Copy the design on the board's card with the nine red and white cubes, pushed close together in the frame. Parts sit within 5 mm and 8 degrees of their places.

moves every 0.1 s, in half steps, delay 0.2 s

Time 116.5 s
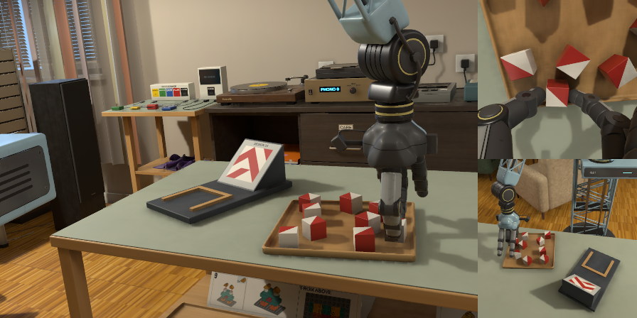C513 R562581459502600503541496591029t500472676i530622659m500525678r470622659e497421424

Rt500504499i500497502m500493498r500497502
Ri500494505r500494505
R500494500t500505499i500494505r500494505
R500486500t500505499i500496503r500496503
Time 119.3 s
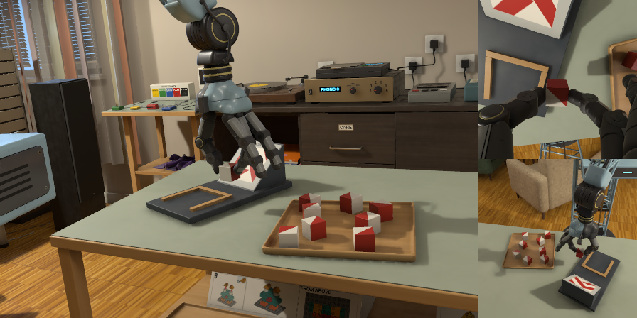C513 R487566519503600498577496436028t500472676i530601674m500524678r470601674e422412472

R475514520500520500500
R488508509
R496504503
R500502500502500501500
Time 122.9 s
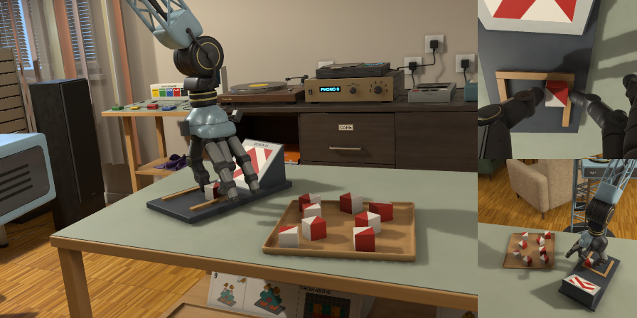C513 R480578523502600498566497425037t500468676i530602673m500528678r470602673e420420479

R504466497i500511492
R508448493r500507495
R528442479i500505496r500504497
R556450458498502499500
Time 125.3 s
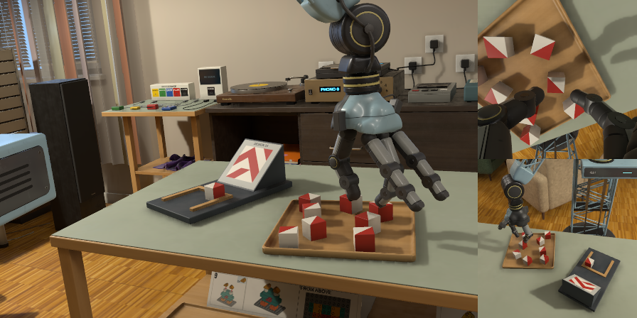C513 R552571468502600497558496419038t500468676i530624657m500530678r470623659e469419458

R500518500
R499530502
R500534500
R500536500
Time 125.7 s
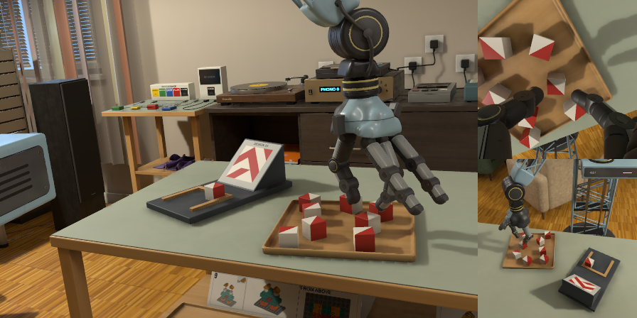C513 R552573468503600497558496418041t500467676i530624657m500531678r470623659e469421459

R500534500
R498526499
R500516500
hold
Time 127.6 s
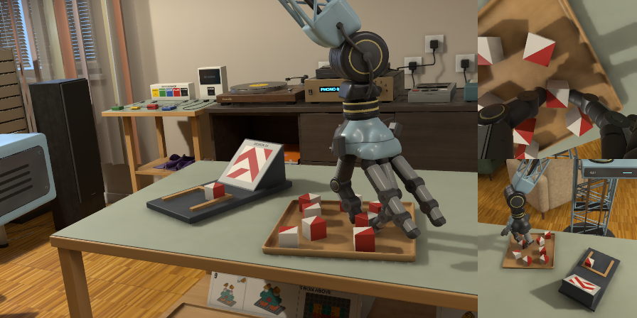C513 R551581468503600497558496418028t500473676i530619662m500524678r470615665e473425460

R460450526i500492506
R436448540499498502500t500505499i500492505e434460511
R414454555501496503500e422460516
R401464561499496502500i500495503r500503498e417462517
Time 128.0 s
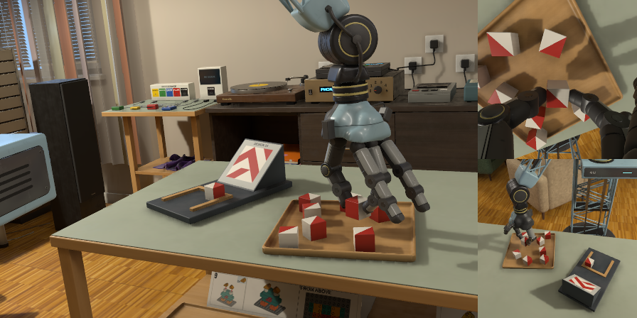C513 R544572473503600497558496419028t500473676i530610669m500524678r470608670e464418461

R396472566500496500500i500495503e418468516
R393480568500496500500
R393486568499496502500
R393490568499496502500
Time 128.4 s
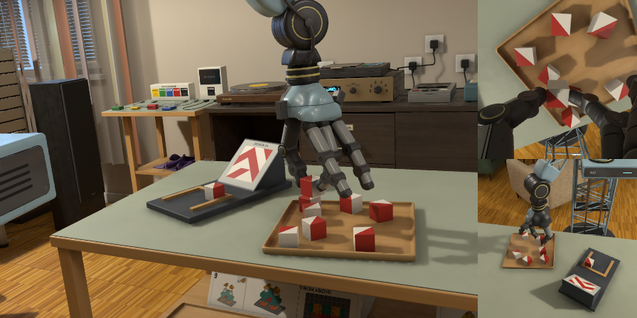C513 R524566486503600497560496420028t500473676i530603672m500524678r470610669e447411464

R393494568499494502500
R391498567
R393502568502496501500
R393504568502496501500
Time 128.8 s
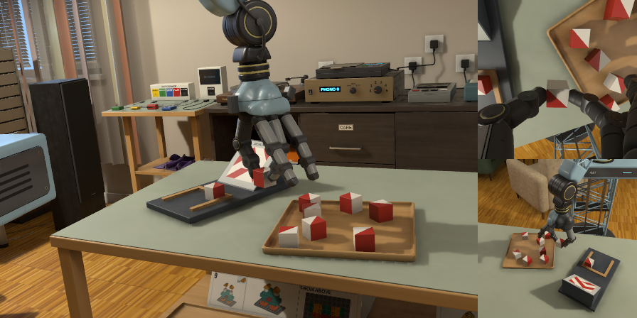C513 R502564499502600497563496422028t500473676i530602673m500524678r470611668e432409467

R397508564
R408512558499496502500
R425516547
R445516536502496501500
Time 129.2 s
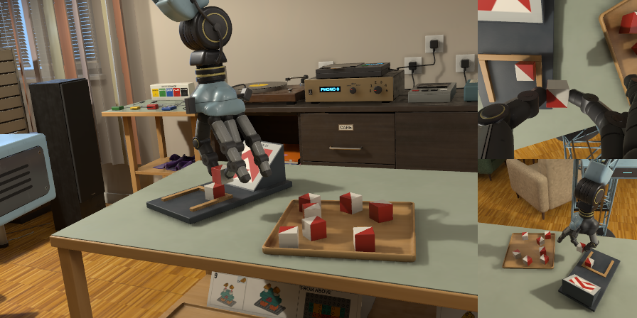C513 R482566512502600497564496424028t500473676i530602673m500524678r470611668e418409470

R464514523
R481510513
hold
hold
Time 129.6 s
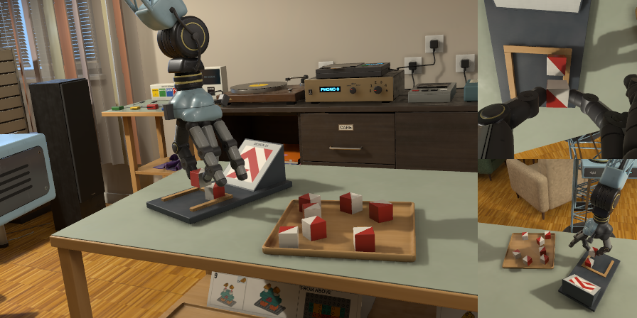C513 R473569518502600498566497425028t500473676i530602673m500524678r470611668e414411472

R501500498
hold
hold
R500504500
R502512501
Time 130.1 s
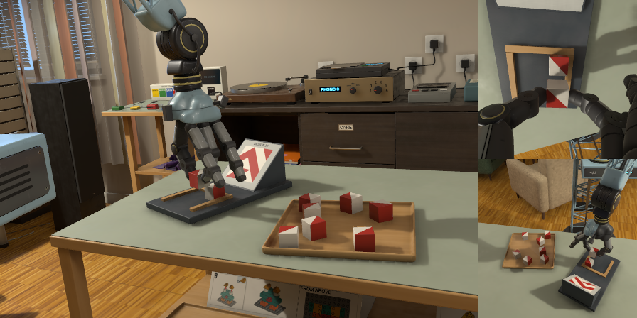C513 R473569518502600498566497425028t500473676i530602673m500524678r470611668e414411472

R502522501
R500528500
R498528499
R500528500
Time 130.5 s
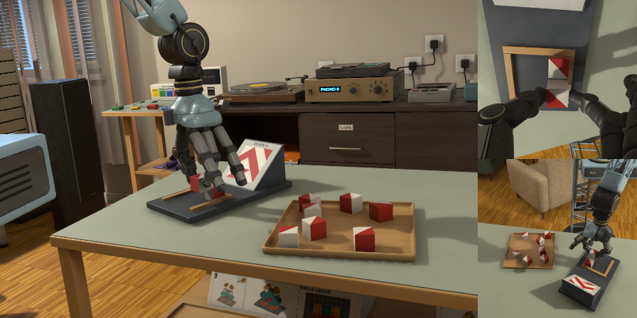C513 R473573518502600498566497425028t500473676i530602673m500524678r470611668e415413474

R503524499
R504518500
R504510500
R504508500
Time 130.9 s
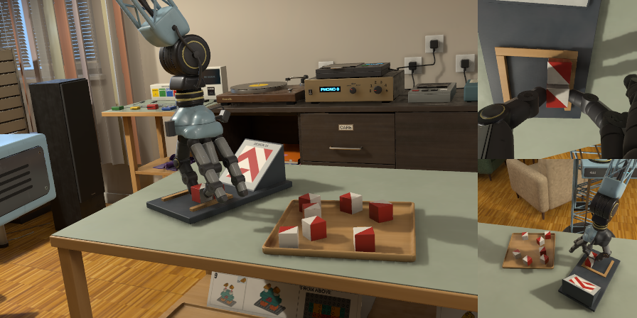C513 R474578518502600498566497425028t500473676i530602673m500524678r470611668e417416476

hold
hold
R500500500
hold
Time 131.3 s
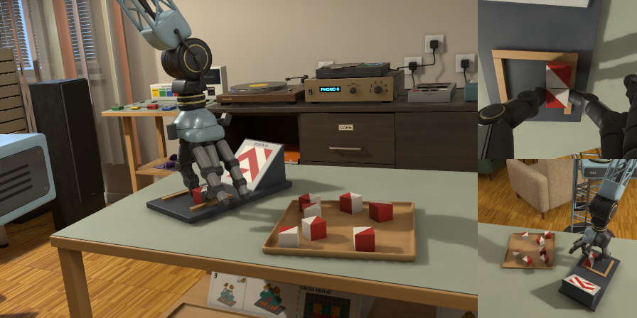C513 R474579518502600498566497425027t500473676i530602673m500524678r470611668e418417477

hold
Rt500503499i500499500m500496499
Rt500499500i500501500m500499500
Ri500501500m500501500
Rt500499500
Rt500499500i500499500m500501500
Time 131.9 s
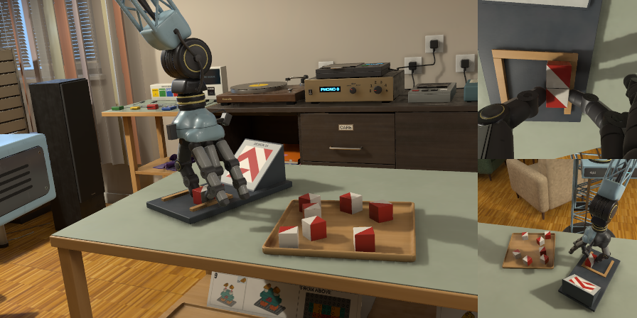C513 R474579518502600498566497425031t500471676i530602673m500526678r470611668e418417477

Rt500499500m500501500
Rt500496500m500504500
hold
Ri500506497r500503498
Rt500499500i500514491r500507494
R500494500i500516489r500506495
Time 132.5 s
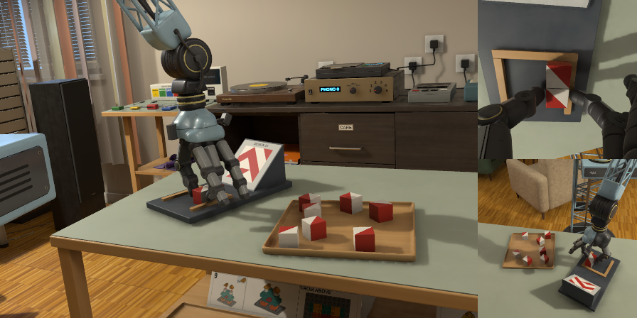C513 R474579518502600498566497425038t500468676i530603672m500529678r470611668e418417477

R500484500498500499500i500513490r500505496
R504466497i500510492r500506495
R509448496500496500500i500507494r500505496
R530442487500488500500r500512490
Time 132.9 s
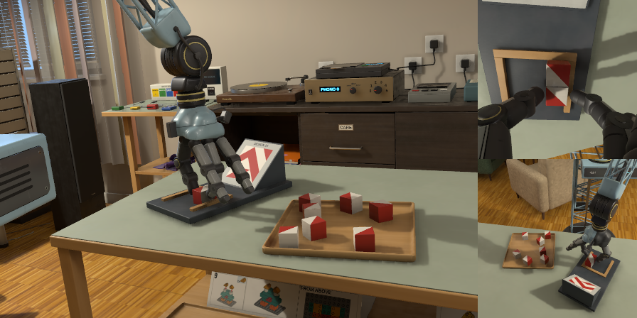C513 R474577518502600497566497425038t500468676i530619662m500529678r470613667e417416476

R560450474500476500500
R587466464500466500500
R603478459500462500500r500504497
R607486457500460500500
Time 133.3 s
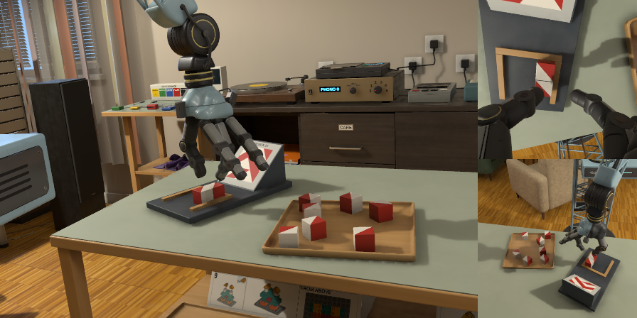C513 R485566514503600498576497435038t500468676i530624657m500529678r470624658e422409469

R604492458500458500500
R605494456500458500500
R607498457500460500500
R607500457500460500500
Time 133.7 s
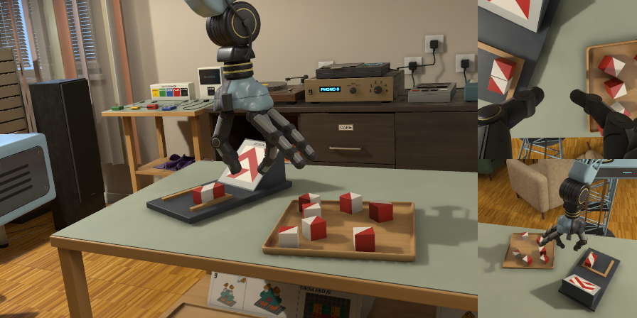C513 R503564506503600499590497457038t500468676i530624657m500529678r470624657e435408465

R607504457500460500500
R607506457501460498500
R605508456501460498500
R604508458501458498500
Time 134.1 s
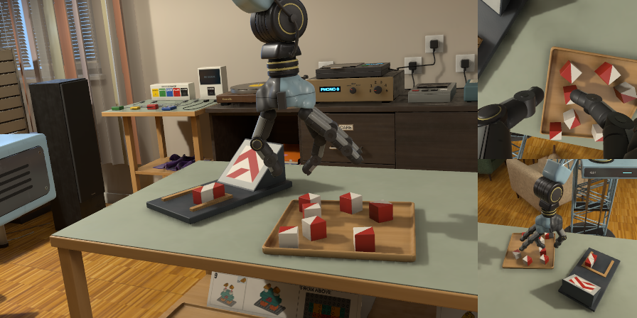C513 R525564497503600499599497484038t500468676i530624657m500529678r470625657e452410460

R605510456501460498500
R601514458500462500500
R591516461500466500500
R575518469501470498500
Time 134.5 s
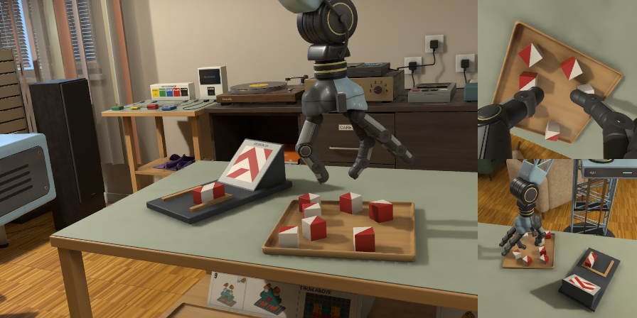C513 R546566489504600500599496512038t500468676i530624657m500529678r470625657e468414453

R557518477501478498500
R536516486501486498500
R517512494
R505506498500498500500
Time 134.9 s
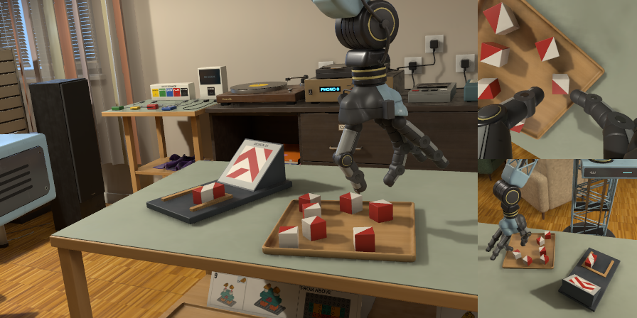C513 R561570483504600501595496532038t500468676i530624657m500529678r470625657e482421446

R500502500
hold
hold
hold
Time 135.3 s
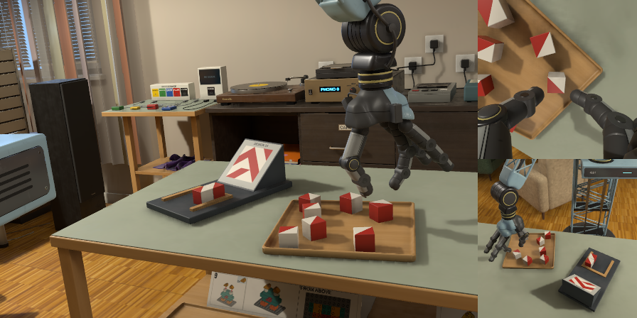C513 R562571482504600501594496533038t500468676i530624657m500529678r470625657e483421446

R499508502t500499500m500502500
R497518501t500498500
R497528501
R500532500
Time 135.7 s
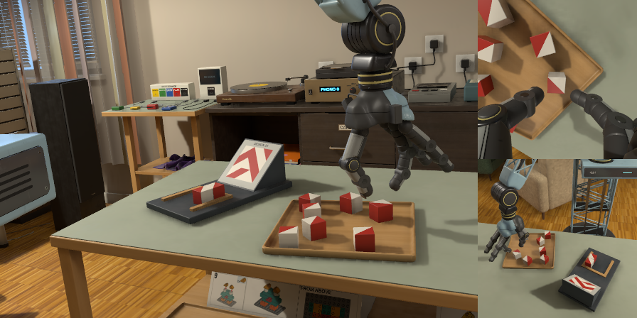C513 R561573482504600501594496533040t500467676i530624657m500531678r470625657e484422447

R500534500
R500534500
R500526500
R500514500
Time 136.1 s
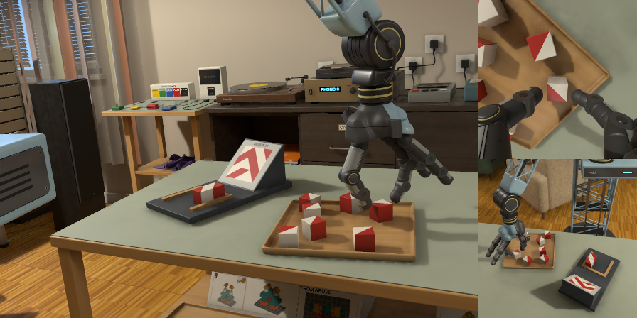C513 R561578482503600501594496533042t500466676i530624657m500531678r470625657e485425448

hold
R498502499
hold
hold
hold
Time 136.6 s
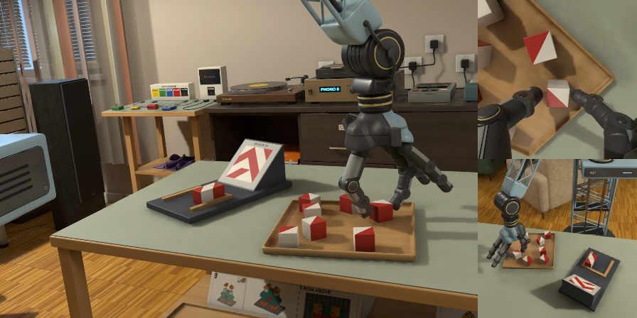C513 R561581482504600501594496533042t500466676i530624657m500531678r470625657e487427448

Rt500504500m500496500
Rt500506500m500495500
Rm500495500
Rt500506500m500495500
Rt500506500m500495500
Rt500506500m500494500
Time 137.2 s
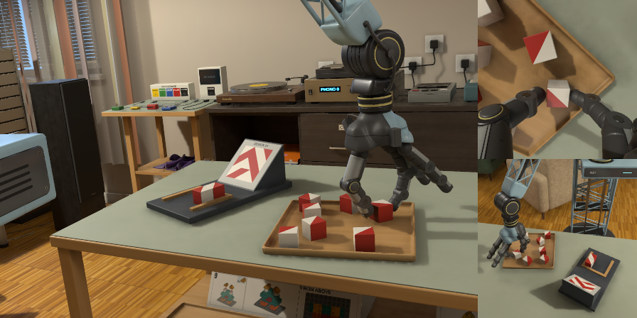C513 R561581482504600501594496533030t500472676i530624657m500526678r470625657e487427448

Rt500502499i500500501m500496499r500499501
Rt500504498i500495504m500492497r500493506
R500496500i500493506
R500488500t500507498i500492506m500490497r500492506
R495474502500496500500i500492506r500492506
R486458504500492500500i500492506r500492506
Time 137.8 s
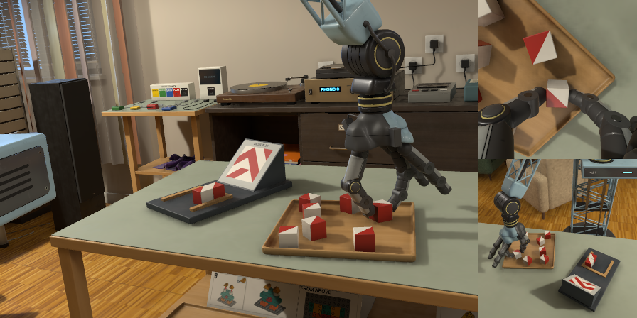C513 R561581482504600501594496533028t500473676i530619661m500524678r470619662e486427448

R472444509500482500500i500492505r500492505
R453438515500472500500i500492505r500492505
R435444521500460500500i500492505r500492505
R421452527500452500500i500493504r500492504
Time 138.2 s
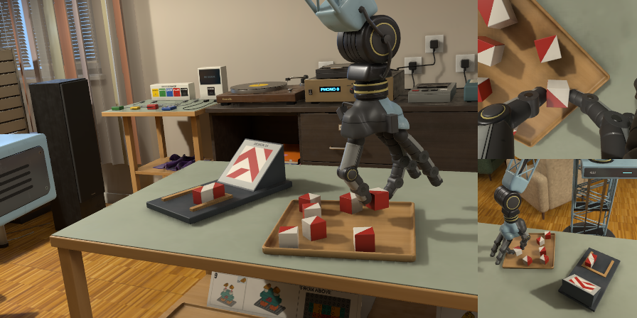C513 R557572484504600501591496541027t500474676i530610668m500524678r470609669e481419445

R414464527499448502500i500494504r500494503
R408472529499446502500
R407480526499446502500
R407486530499446502500
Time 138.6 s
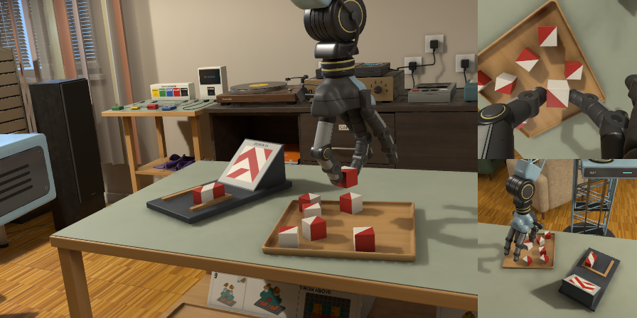C513 R542563489503600503573496568027t500474676i530602673m500524678r470601673e473409442

R407490530499444502500
R407494530501444503500
R406496528501444503500
R408500529500446500500
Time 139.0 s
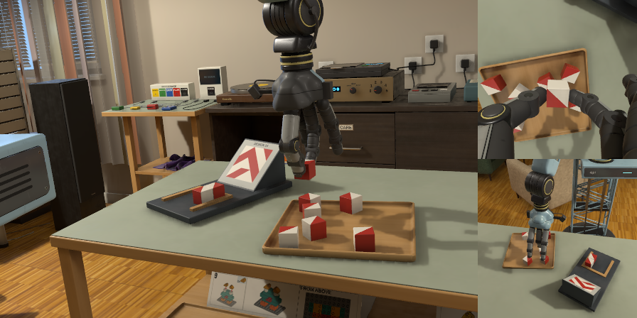C513 R525561494502600503546496589027t500474676i530601674m500524678r470600673e468404440

R407502530500446500500
R405506529499444502500
R406508528499444502500
R408510529499444502500
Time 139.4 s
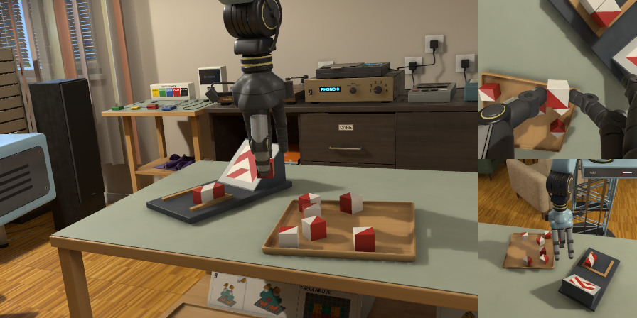C513 R504561501501600504504496600027t500474676i530600674m500524678r470600673e462400440

R407510530500446500500
R408514529502446501500
R413516529501448503500
R422518525499454502500
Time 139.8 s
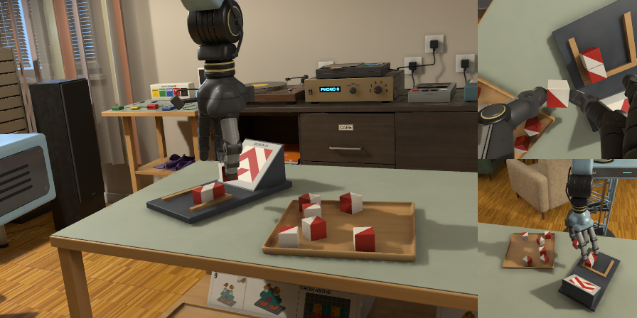C513 R485563506499600503466497594027t500474676i530600674m500524678r470600673e458400443

R435518521500462500500
R448520514500470500500
R470516508502482501500
R486512504501492503500
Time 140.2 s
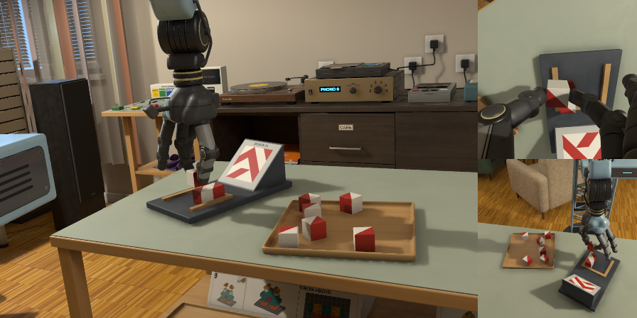C513 R470566511498600503439497579027t500474676i530600674m500524678r470600673e456402447

R496504503
R500500500500500500500
R500500500
hold
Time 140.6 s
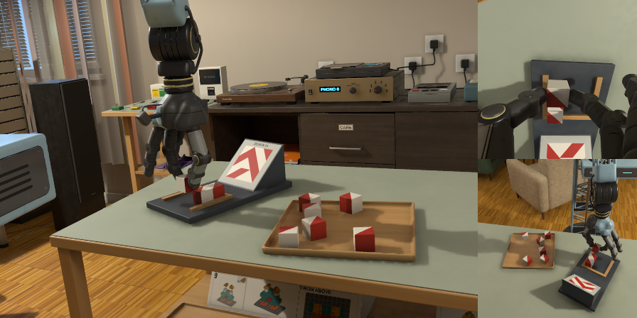C513 R468569512497600503434496575027t500474676i530600674m500524678r470600673e457403448

R500500500
hold
R501504503
R501510503
R501520503
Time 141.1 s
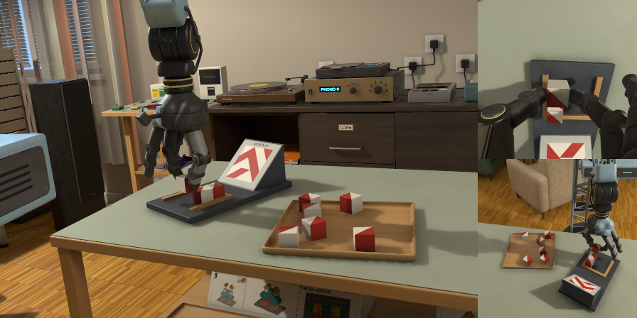C513 R467569512497600503434496575027t500474676i530600674m500524678r470600673e456403448

R500528500
R500532500
R502530501
R503524499
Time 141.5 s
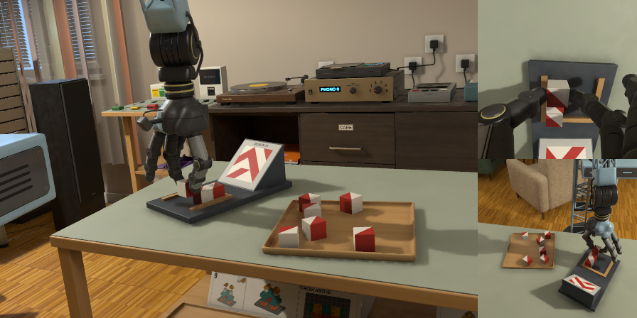C513 R468573513497600502434496575027t500474676i530600674m500524678r470600673e458406452

R503518499
R504512500
hold
R502504501
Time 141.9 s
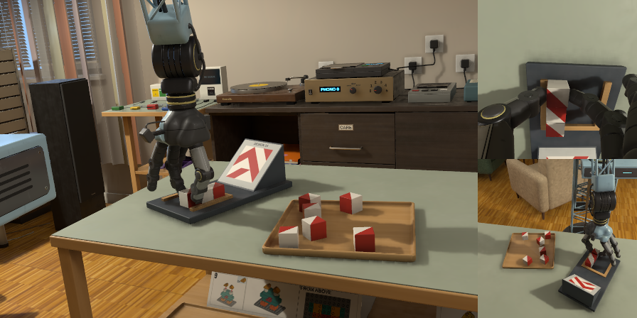C513 R468578513497600502434496575027t500474676i530600674m500524678r470600673e459409454

hold
hold
hold
Rt500504499m500493498
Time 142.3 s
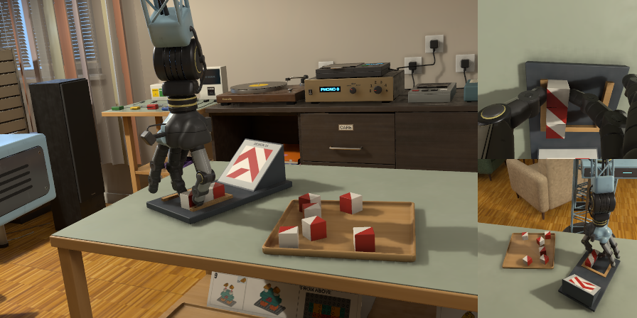C513 R469578513497600503434496575027t500474676i530600674m500524678r470600673e459409454

Rt500501500m500498500
Rt500499500m500501500
hold
Rt500499500m500501500
Rt500499500
Rt500497500m500503500
Rt500495500m500504500
Rt500496500i500503498r500503498
Ri500513492r500513492
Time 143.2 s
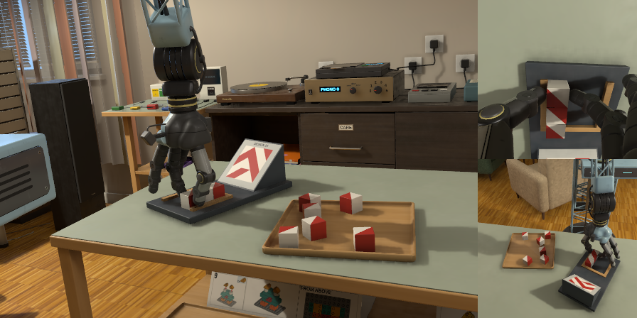C513 R468578513497600503434496575035t500470676i530600674m500528679r470600673e459409454

Ri500516490r500515491
Ri500516489m500500499r500514491
R500498500i500512491r500511492
R500490500i500508493r500509493
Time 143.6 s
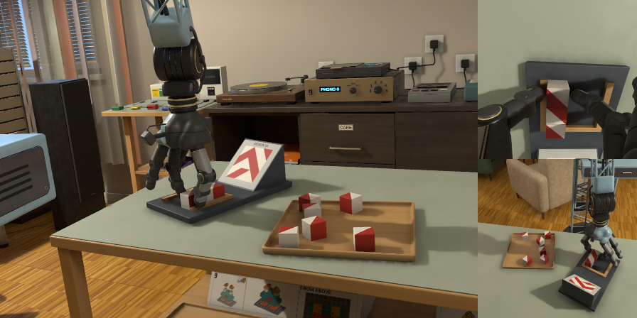C513 R468578513497600503434496575039t500468676i530615665m500530678r470614665e459409454

R501476498i500505495r500507494
R505456498i500502498
R515442497i500505496e489466466
R547442490i500505496
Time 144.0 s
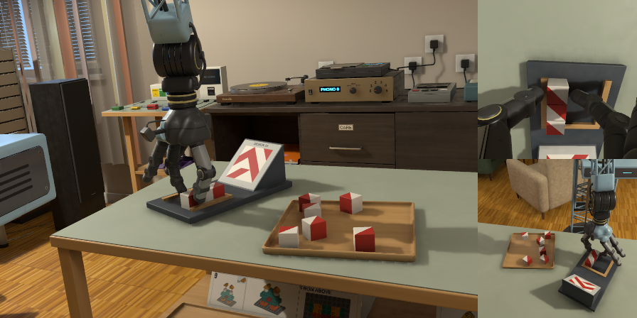C513 R469574513497600503434496575039t500468676i530620661m500530678r470623658e458406452

R581452483r500501500
R609470477
R618482477500498500500
R619496475
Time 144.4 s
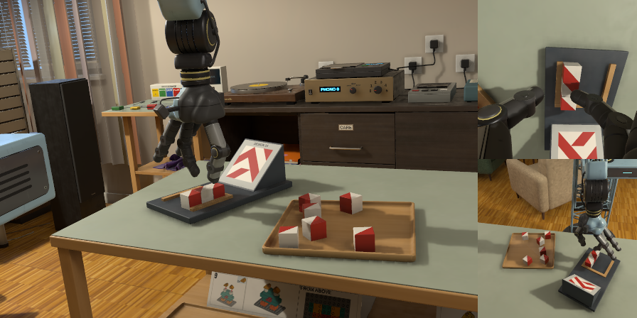C513 R483564510498600503434496575039t500468676i530624658m500530678r470625656e463402443

R621502476
R622510475
R620514478
R609518478i500502498
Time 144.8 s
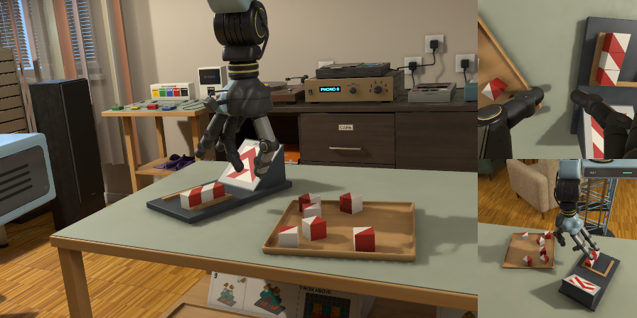C513 R507564505497600503434496575039t500468676i530623658m500530678r470625657e475406437

R595520482
R572522486
R552524490
R528518495
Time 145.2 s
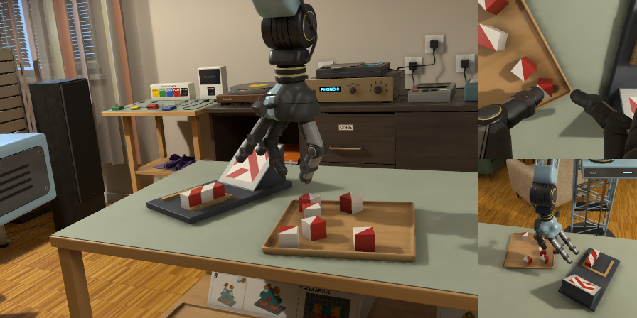C513 R526568501497600503434496575039t500468676i530623659m500530678r470625657e486414434

R511512497
hold
hold
hold
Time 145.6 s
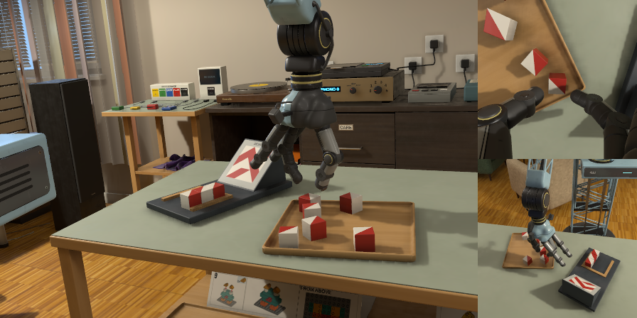C513 R530571500497600503434496575039t500468676i530623659m500530678r470625657e488416434

R499508502t500499499m500502500
R501516503
R501528503
R501532503t500499500
R498536499
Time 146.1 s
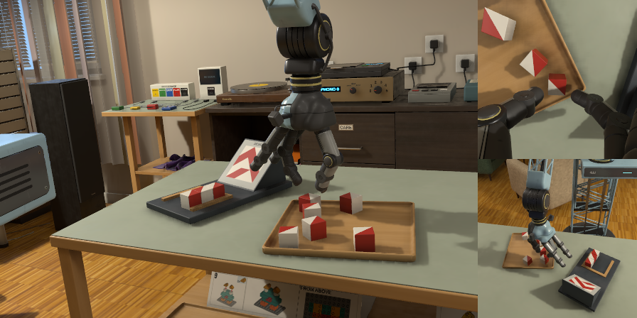C513 R530573501498600503434496575041t500467676i530623659m500531678r470625657e488417435

R500534500
R500526500
R500516500
hold
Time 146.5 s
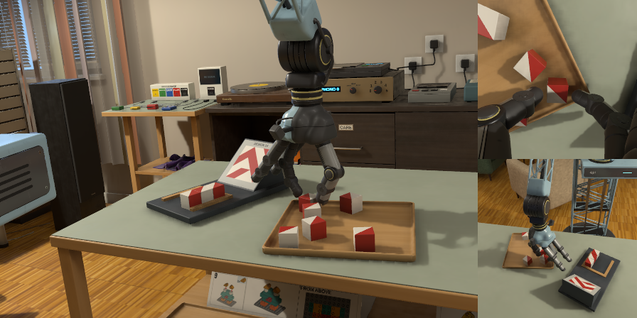C513 R530580501498600503434496575042t500467676i530623659m500532678r470625657e491422437

hold
hold
hold
Rt500503500i500502498m500497500
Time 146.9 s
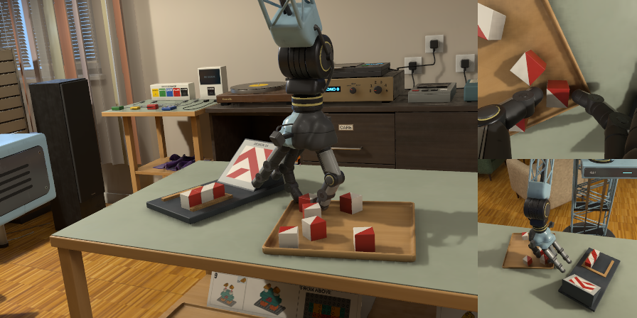C513 R530581501498600503434496575042t500467676i530623659m500532678r470625657e491423438

Rt500505500m500496500
Rm500496500
Rt500504500m500496500
Rt500504500m500496500
Rt500504500m500496500
Rt500504500m500496500
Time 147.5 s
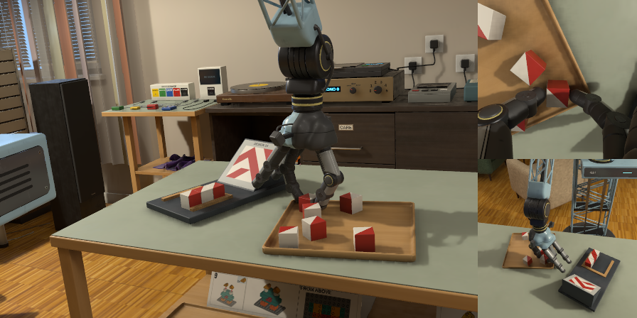C513 R530581501498600503434496575032t500471676i530622659m500527678r470625657e491423438

Rt500501499i500502498m500497499
Rt500504499i500499501m500493498r500497503
Ri500495504r500492506
R499496502500498500500t500505499i500493505m500493498r500492507
R497488501i500493505r500492506
R490478506500492500500i500492506m500493498r500492506
